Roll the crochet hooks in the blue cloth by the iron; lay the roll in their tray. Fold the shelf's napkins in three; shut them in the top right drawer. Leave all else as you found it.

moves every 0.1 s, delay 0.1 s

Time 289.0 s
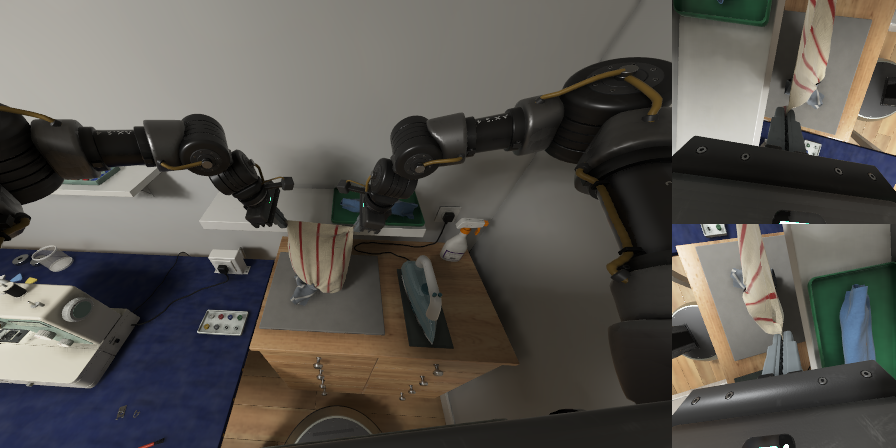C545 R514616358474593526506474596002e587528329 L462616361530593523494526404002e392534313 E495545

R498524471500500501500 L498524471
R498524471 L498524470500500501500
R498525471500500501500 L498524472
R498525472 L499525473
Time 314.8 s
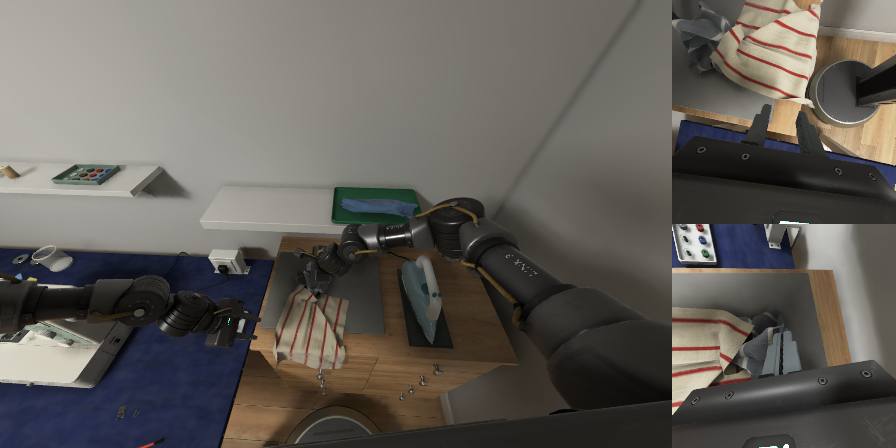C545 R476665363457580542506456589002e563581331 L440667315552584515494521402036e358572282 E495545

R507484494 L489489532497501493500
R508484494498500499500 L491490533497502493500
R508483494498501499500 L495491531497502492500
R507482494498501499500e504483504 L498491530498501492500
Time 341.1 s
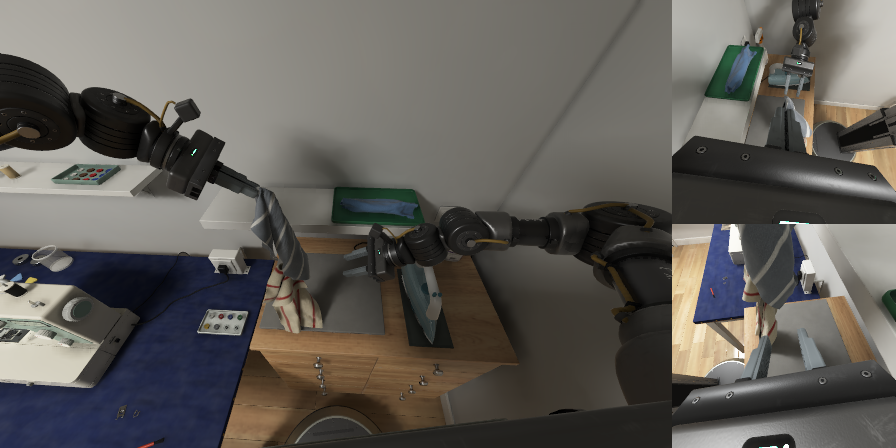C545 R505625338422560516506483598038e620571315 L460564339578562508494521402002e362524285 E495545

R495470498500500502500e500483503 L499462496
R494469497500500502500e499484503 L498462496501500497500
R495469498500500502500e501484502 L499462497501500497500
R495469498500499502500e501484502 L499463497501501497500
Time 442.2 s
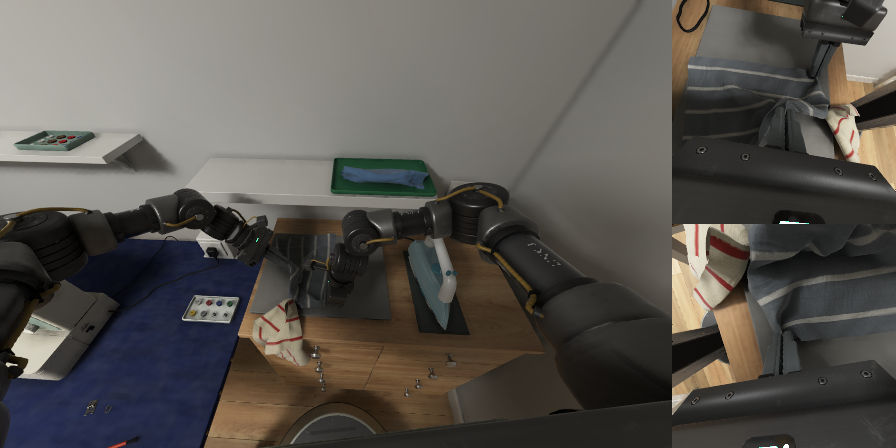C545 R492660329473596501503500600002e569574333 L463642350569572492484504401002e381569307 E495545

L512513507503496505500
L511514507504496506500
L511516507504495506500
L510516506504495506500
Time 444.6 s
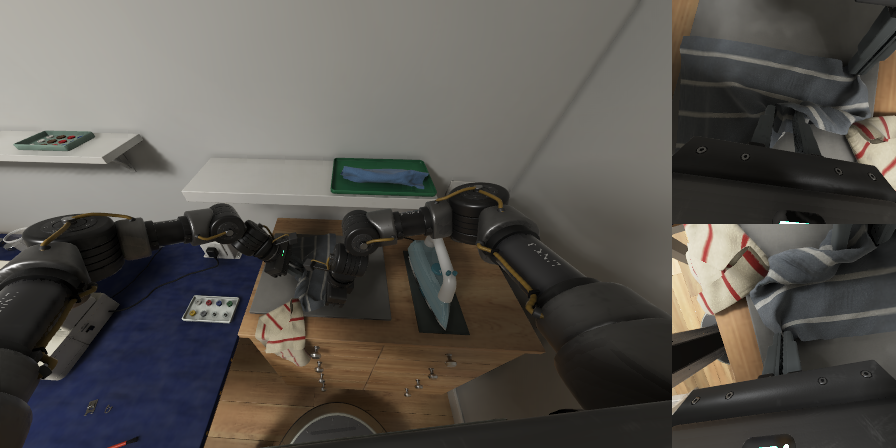C545 R492660329473596501503500600002e569574333 L471655353555583508494513401026e388573310 E495545

L480479495498500496500
L477481494498500495500
L477486494498501495500
L477491495498501495500
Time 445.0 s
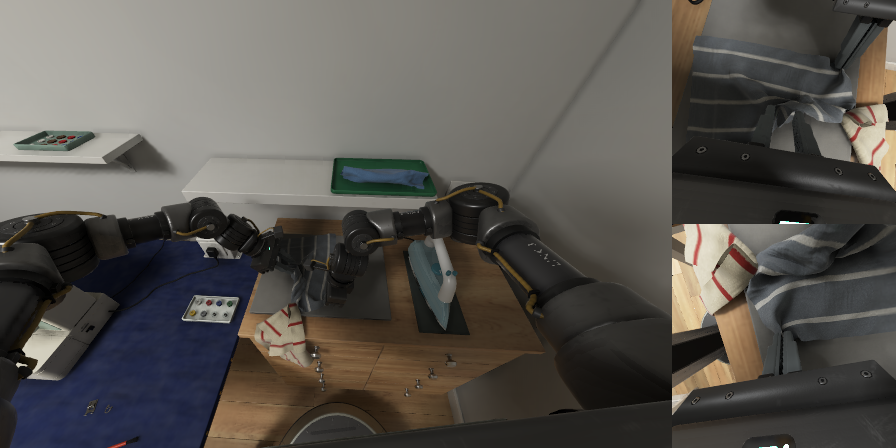C545 R492660329473596501503500600002e569574333 L464649351559581506494511401026e381570306 E495545

L477493496498501496500
L476496495497500496500
L476496495498500495500
L480498496498500496500
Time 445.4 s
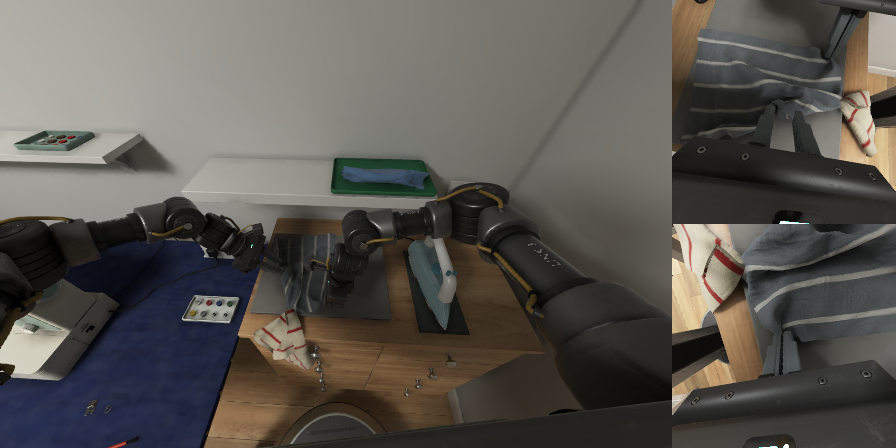C545 R492660329473596501503500600002e569574333 L453645349565576502494508400026e372569299 E495545

L485499497499501497500
L492500499
hold
L500500500
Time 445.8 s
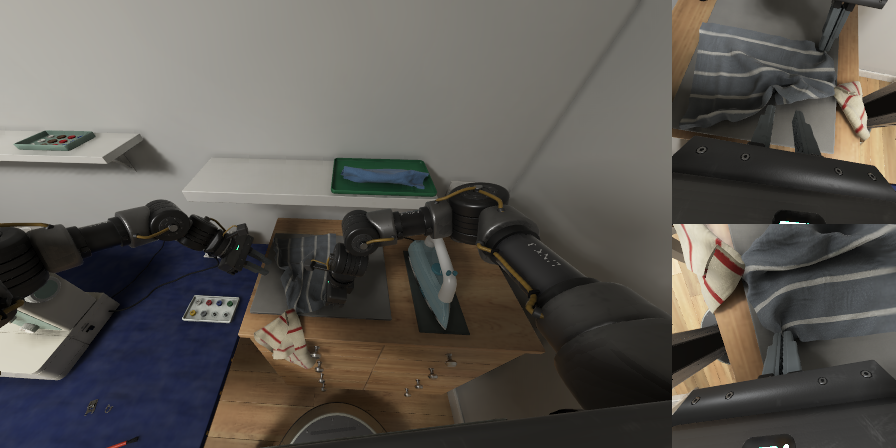C545 R492660329473596501503500600002e569574333 L447645348567574501494507400026e370569297 E495545

hold
hold
L502506500499501502503
L505512501498503504505
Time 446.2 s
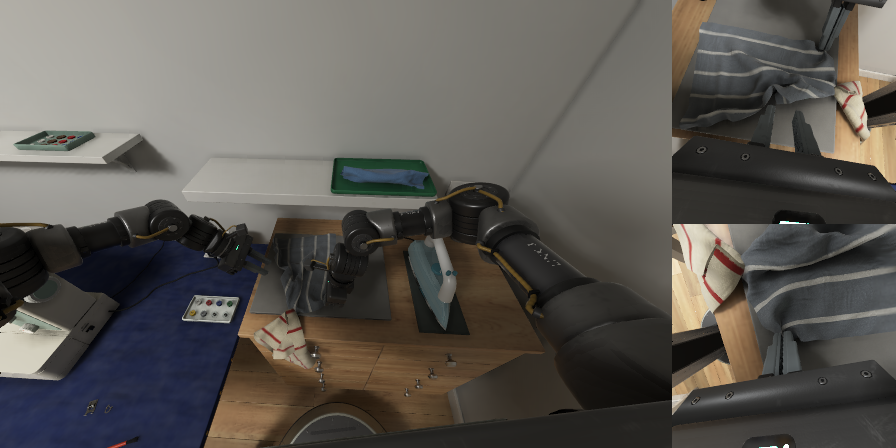C545 R492660329473596501503500600002e569574333 L447645348567574501493507400026e370569297 E495545

L507515502497504505500
L507514502497504506507
L507514502497504506500
L506513501498503505500
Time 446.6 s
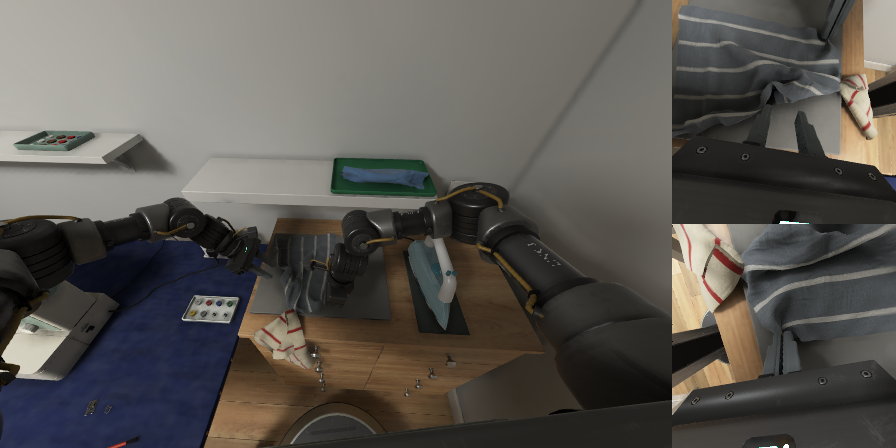C545 R492660329473596501503500600002e569574333 L450652349560579493487501401033e378569304 E495545

L503508501499502503500
L501503500
hold
hold
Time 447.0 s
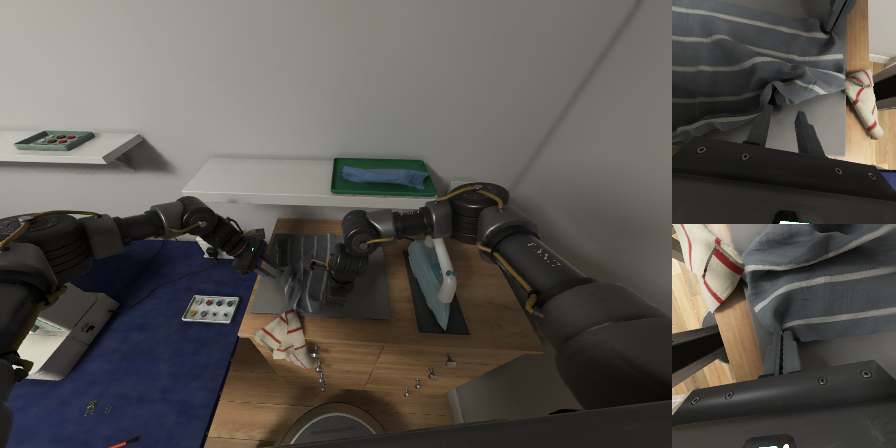C545 R492660329473596501503500600002e569574333 L451654349558581491485500401033e381570306 E495545

hold
L503500498500498501500
L507500497500495502500
L510501495500493503500
L511502495500492504497e499500499
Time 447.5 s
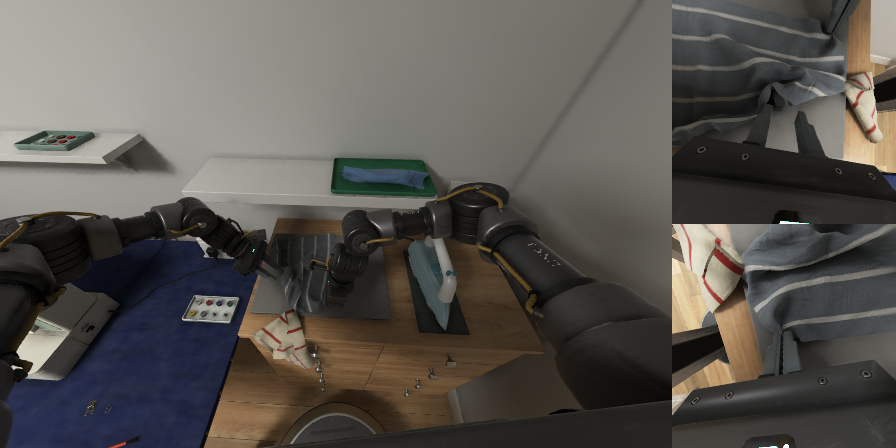C545 R492660329473596501503500600002e569574333 L453654348557582494490500401033e380570306 E495545

L511503495500491504500
L511504497500490504500
L510505498500491504500
L508506499500492503500
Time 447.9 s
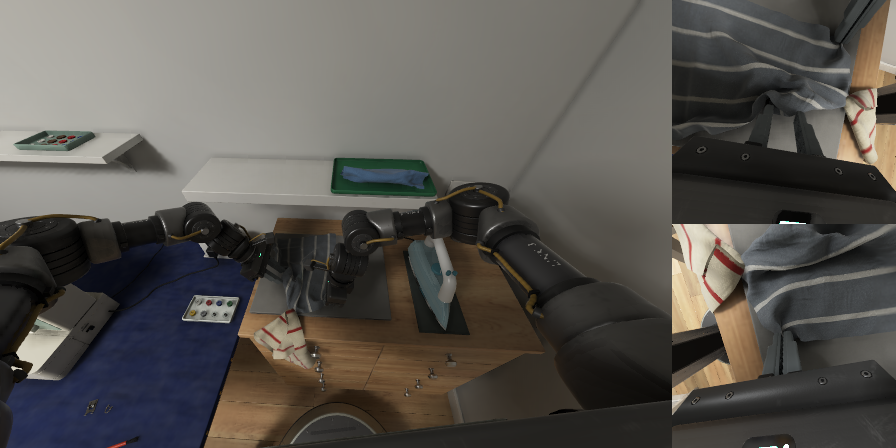C545 R492659329473596501503500600002e569574333 L457656347552585501503499400030e381571306 E495545

L507508499500494502500
L505510500
L504509500500498500500
L502508500
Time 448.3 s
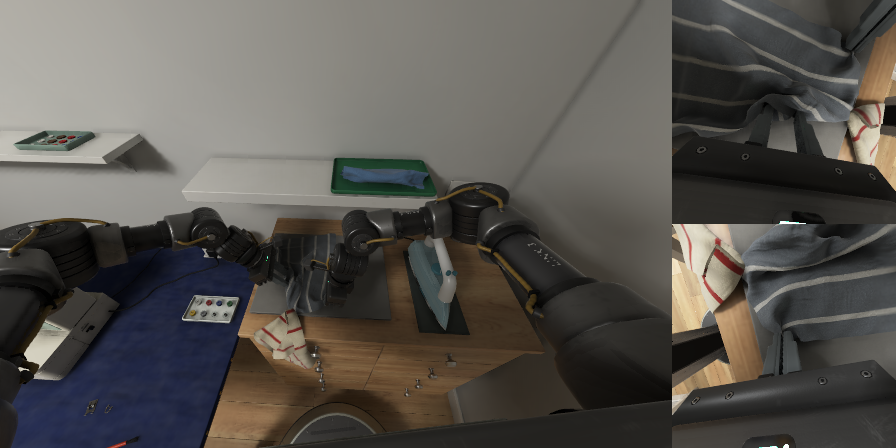C545 R492659329473596501503500600002e569574333 L460659346550586505510499400030e382574306 E495545

L502505500
hold
L501503500500500500500
hold
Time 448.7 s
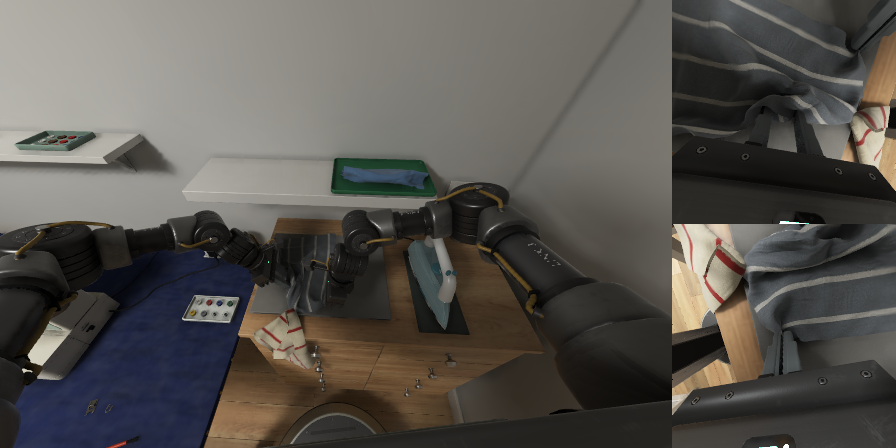C545 R492659329473596501503500600002e569574333 L460660347550586506511500401030e382575306 E495545

R500500501
L501503500500500500495
hold
L501503500499500500495
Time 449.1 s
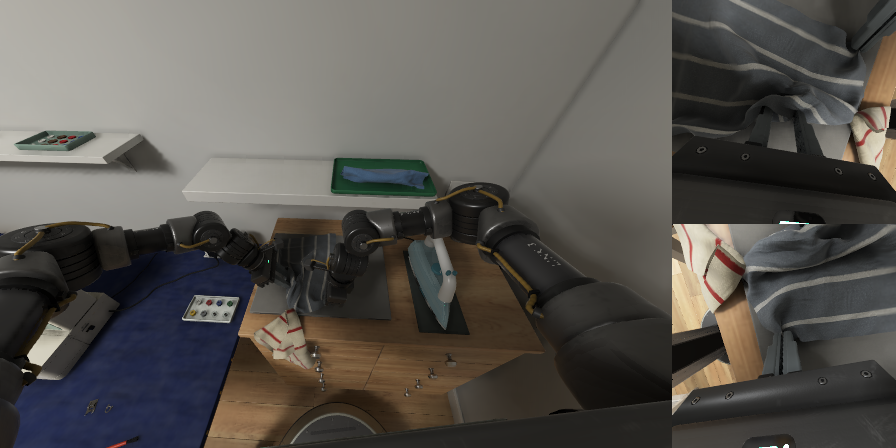C545 R492659329473596501503500600002e569574333 L460660347550586506512501401027e382575306 E495545

hold
L501503500499500500496
hold
L501503500500501500496
hold
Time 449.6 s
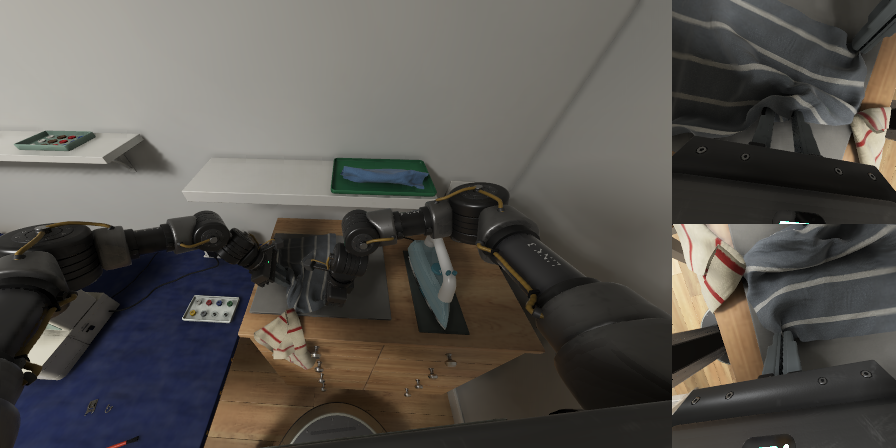C545 R492659329473596501503500600002e569574333 L460660347550586506512500401024e382575306 E495545

hold
L501503499499500500500
L501503499499500500495
hold
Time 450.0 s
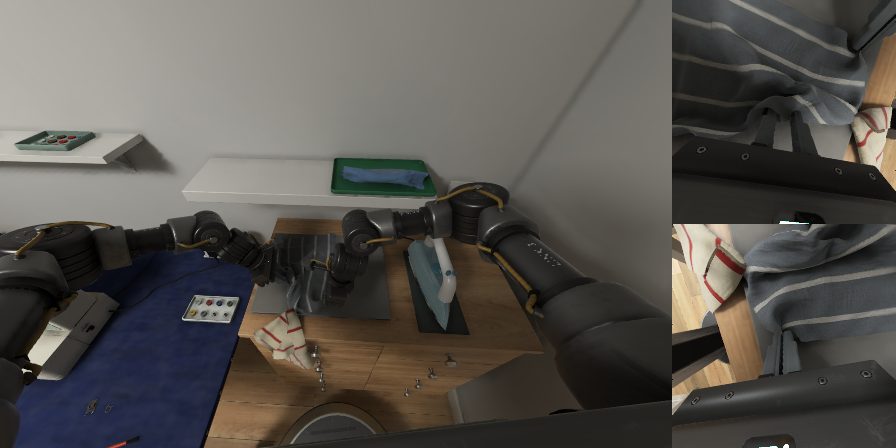C545 R492659329473596501503500600002e569574333 L460660347550586506512501401016e382575306 E495545

hold
hold
L501503499499500500496
hold
hold
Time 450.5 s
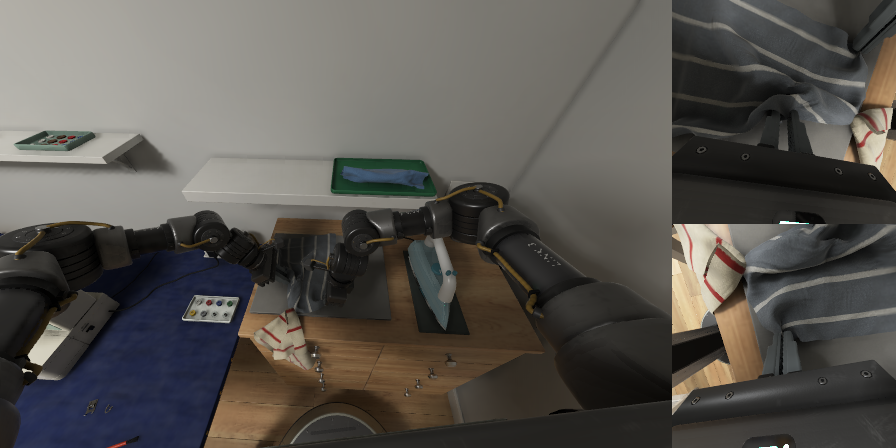C545 R492659329473596501503500600002e569574333 L461660347550586506512500401012e383575306 E495545

hold
L501503499499501500497
L501503499499501500505
L500503499500500500509
hold
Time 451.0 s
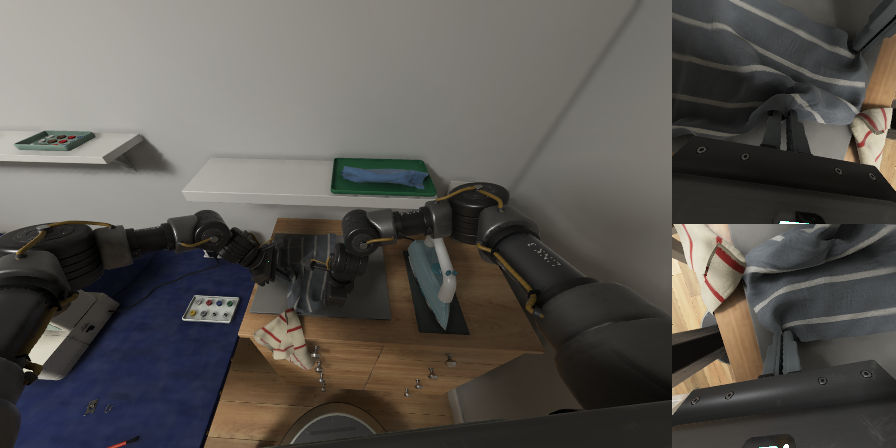C545 R492659329473596501503500600002e569574333 L461660347550586506511500401009e383575306 E495545

L500503499499500500497
hold
hold
hold
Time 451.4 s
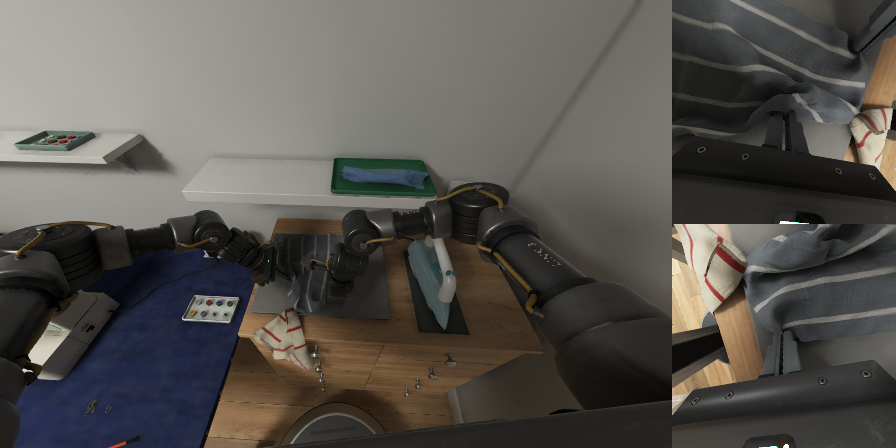C545 R492659329473596501503500600002e569574333 L460660348550586506512500401004e383575306 E495545

L501503499500501501497
hold
hold
L500503499499500500500
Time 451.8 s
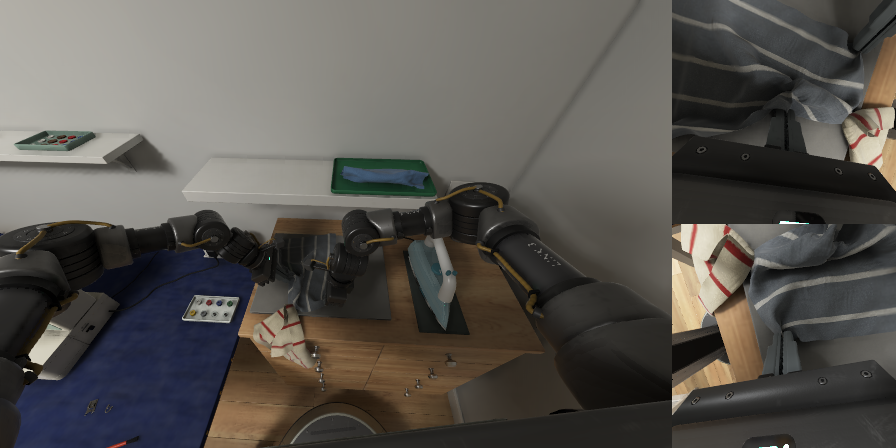C545 R492659329473596501503500600002e569574333 L461660348550586506511501401002e383575307 E495545

hold
L501503499499500500504
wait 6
L498499498500497500500
L495495496500494500500
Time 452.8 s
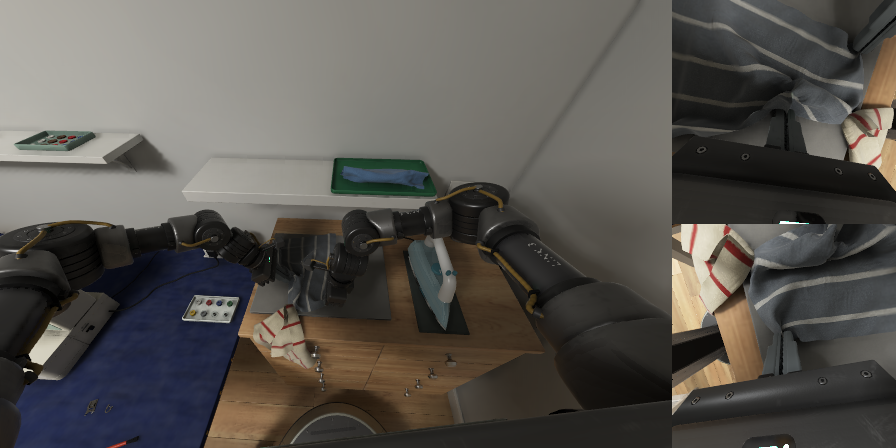C545 R492659329473596501503500600002e569574333 L461660348550586506512500401002e383575307 E495545

L492491494500490500500
L489488493500488500500
L489490491500486500500
L489494490500485501500
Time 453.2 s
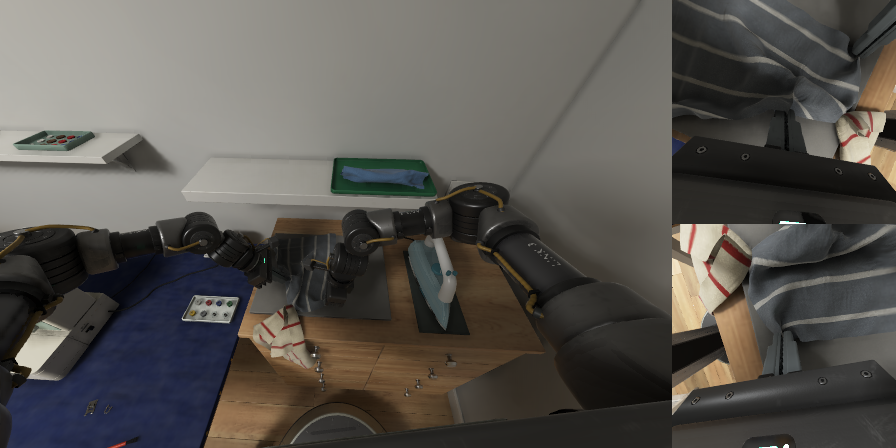C545 R492659329473596501503500600002e569574333 L457657345548587513527500404002e375574301 E495545

R501500500 L489497489499484501500
L488498488499484501500
R501500499 L489499486499484502500
R501500499 L489499485499484502500
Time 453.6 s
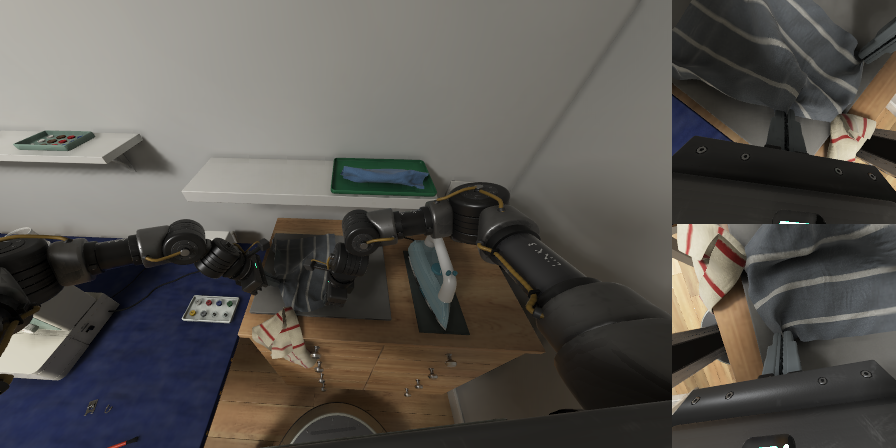C545 R492659329473596501503500600002e569574333 L453655341544587522546499411002e371574297 E495545

R502500499 L491499487499484502500
L492500488499484502500
R502500500500501500500 L494502488498484503500
R502501500500502500500 L495503488497484503500
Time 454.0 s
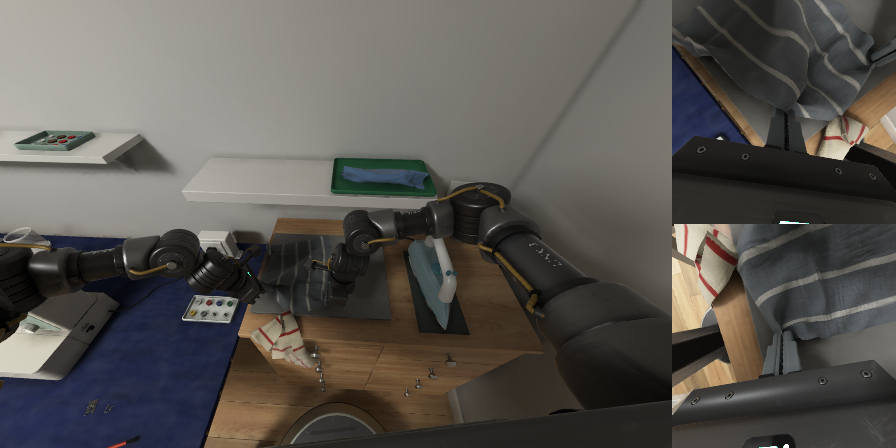C545 R493659329473596501503500600002e570574333 L448655334534589531567500426002e368575294 E495545

R502501499500502500500 L496504490496484503500e509497510
R501500499500502500500 L496505491496485503500
R501500499 L497505492497488503500
R501500499500501500500 L498504494498491502500
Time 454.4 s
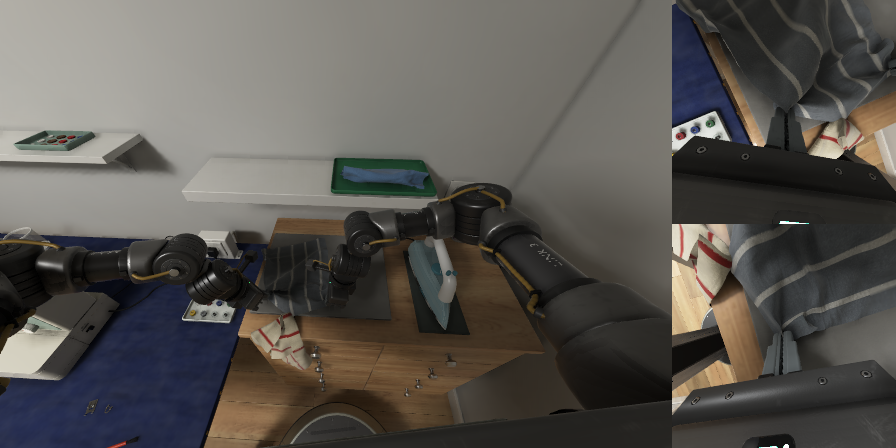C545 R493659328473596502506500600002e570574333 L446657330523592532582499443002e372575298 E495545

L499503497
R500500500
hold
hold
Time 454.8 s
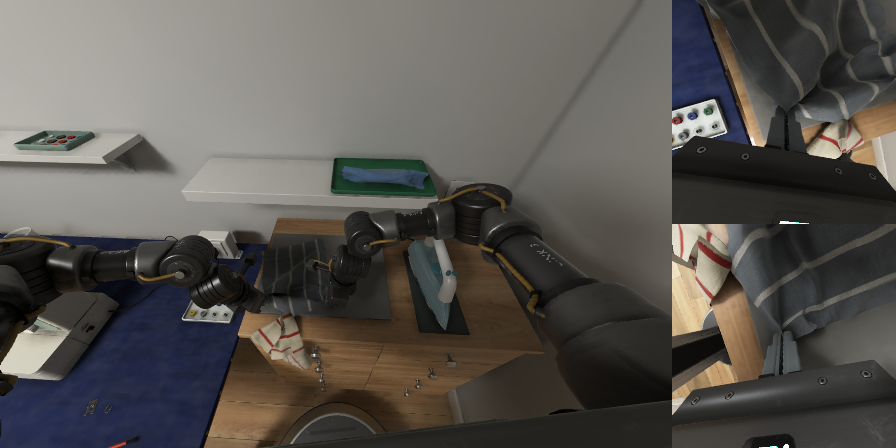C545 R494660328473596502506500600002e570574333 L446658329520592532585500448002e373575299 E495545

hold
L499501500500500500510
L498501500500500500515
L498501499500501500500
L499500500500502500514
L499498500500504500500
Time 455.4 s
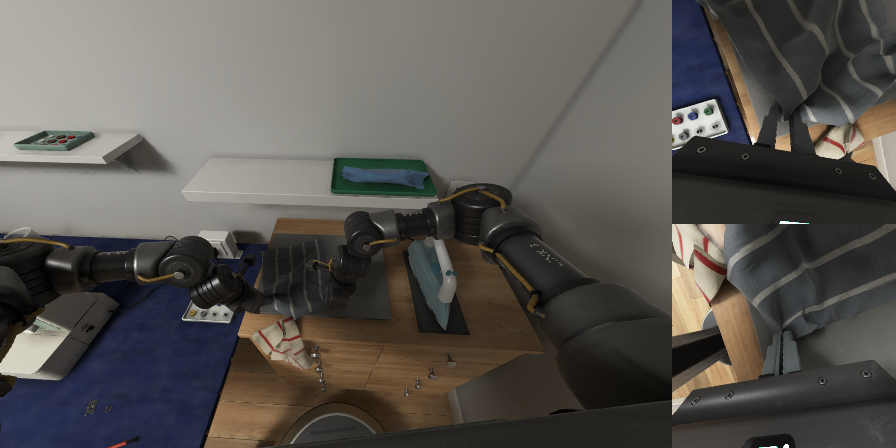C545 R493660328473596502506500600002e570574333 L446658329521592532585500447024e372575298 E495545

L499496501500506500500
L496491502501510500500
L493486504502514500500
L491481506503516500500
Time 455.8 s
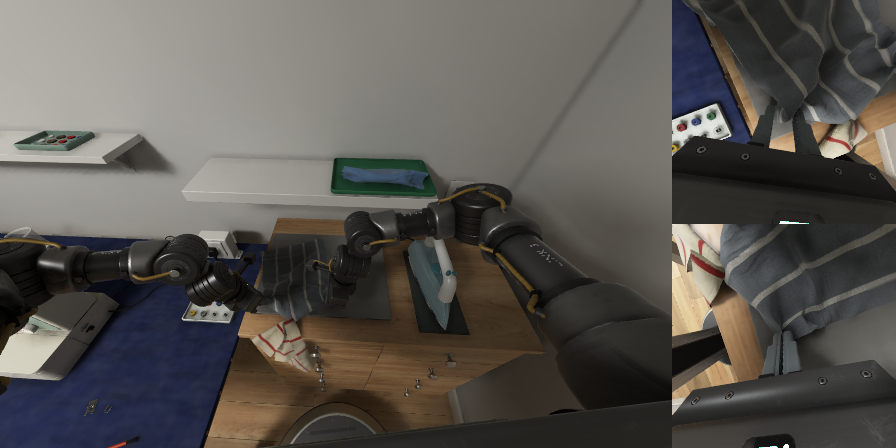C545 R493660328473596502506500600002e570574333 L445656329523592531580500439026e370574296 E495545

L490478508502517500500
L491478510502517500500
L492481512502516501500
L493485513502516501500
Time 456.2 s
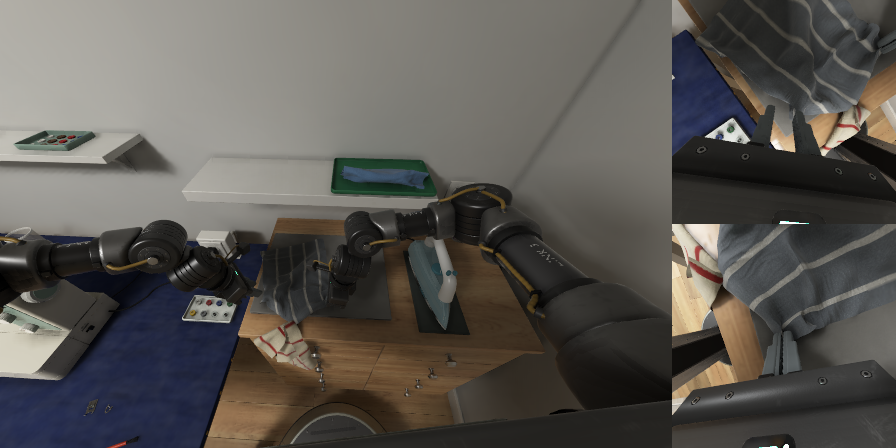C545 R494660328473596502506500600002e570574333 L441648333530591527563503422026e365567293 E495545

L494486516502517501500
L494487519502516501500
L495488522502516501500
L496490523502516501500e506489508
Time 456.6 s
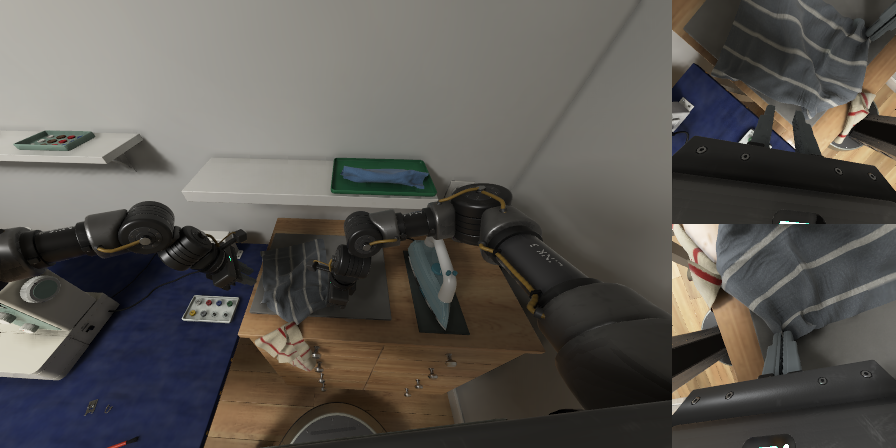C545 R493660328473596502506500600002e570574333 L438641340535591522540507409026e364562293 E495545

L497491524503515501500e508488510
L498493521502512501500
L498495517501509500500
L499498509501505500500
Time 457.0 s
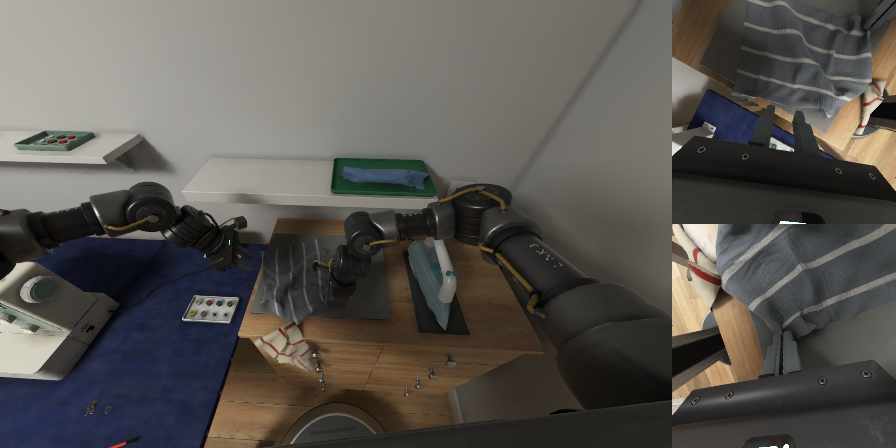C545 R493660328473596502506500600002e570574333 L437638349538591518522510403026e367559296 E495545

L499499503
hold
hold
hold
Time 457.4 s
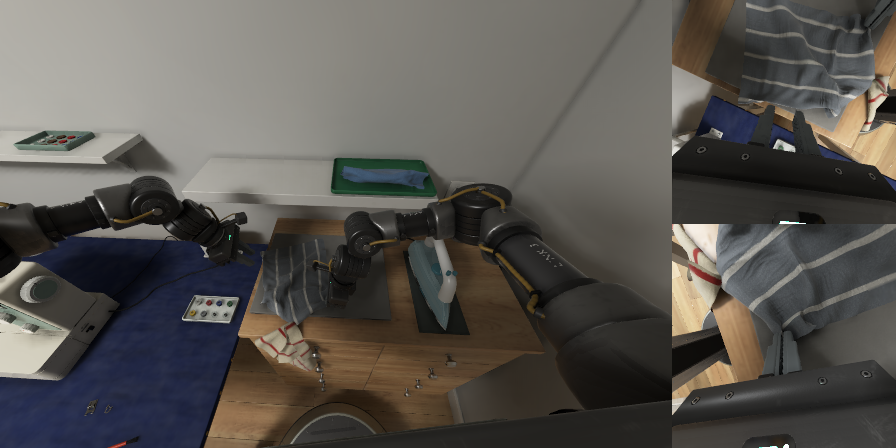C545 R493660328473596502506500600002e570574333 L436638351539591517518511402026e368558297 E495545

L505506498499500499500
L510512496498499497500
L515519494497499496500
L518523493496499495500
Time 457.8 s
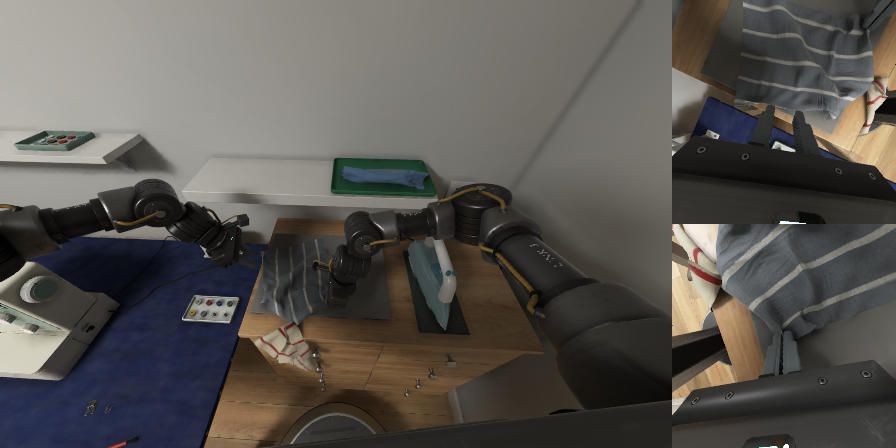C545 R493660328473596502506500600002e570574333 L438640351540590516519509402026e368560298 E495545

L518526492496499494500
L516527492496498494500
L514528493497499496500
L511527494499499497500
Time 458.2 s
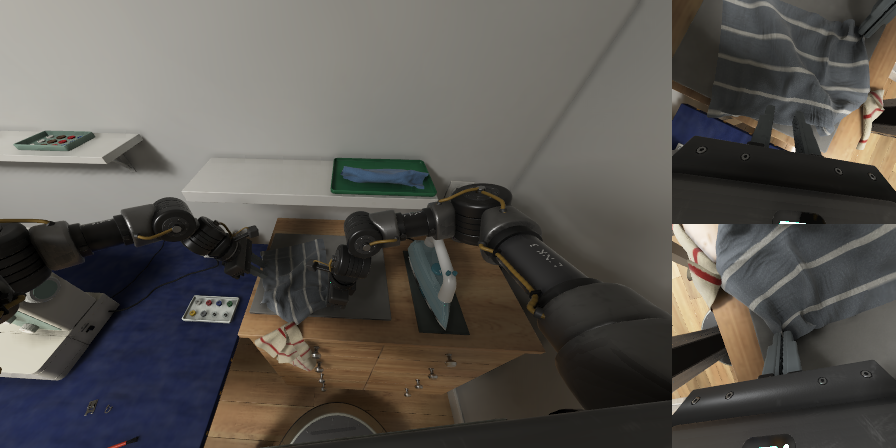C545 R493660328473596502506500600002e570574333 L446652347548587511521501402026e372571299 E495545

L508523495
L505517497
L503509498
hold
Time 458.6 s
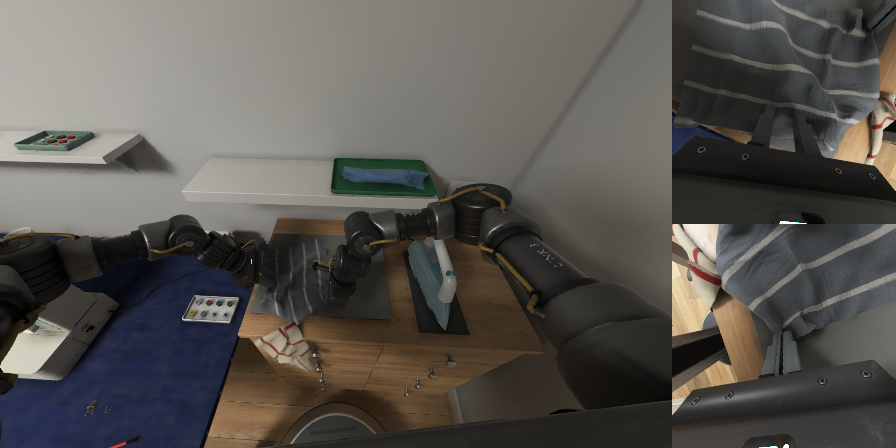C545 R493660328473596502506500600002e570574333 L449660346549586511522500402026e373576299 E495545

hold
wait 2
R500500500500500500510
R500500500500500500506
hold
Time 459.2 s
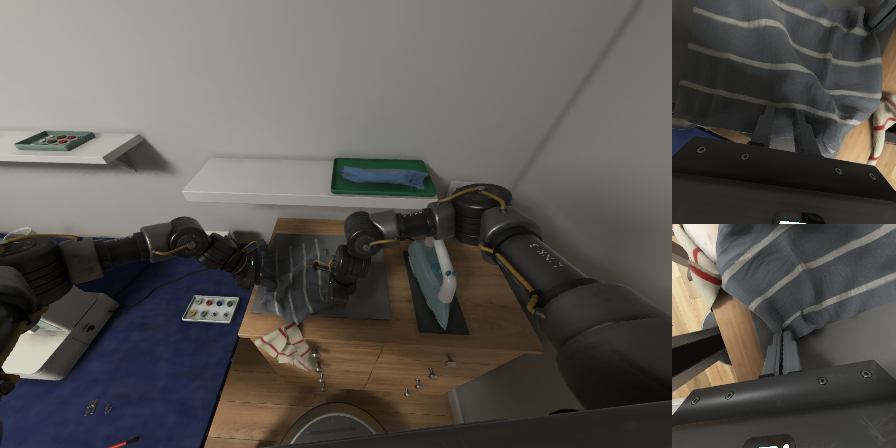C545 R493660328473596502506500600002e570574333 L449660346549586511522500402026e373576299 E495545

hold
hold
hold
R500500500500500500512
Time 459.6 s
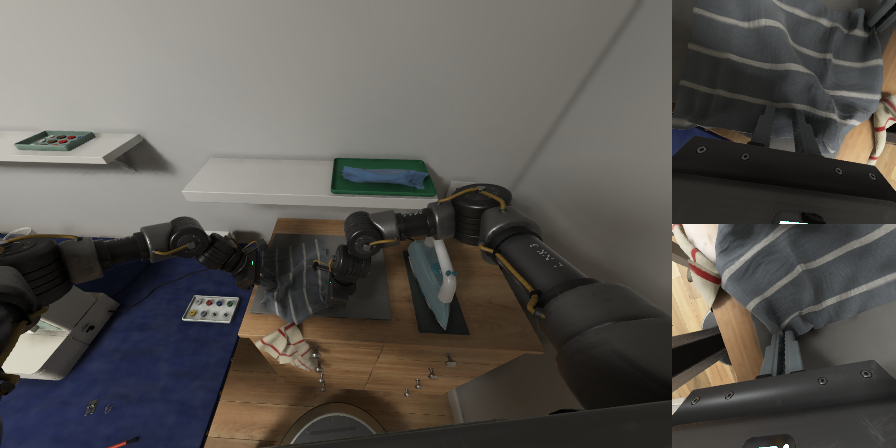C545 R493660328473596502506500600006e570574333 L449660346549586511522500402026e373576299 E495545

hold
hold
hold
R501498500500500501507
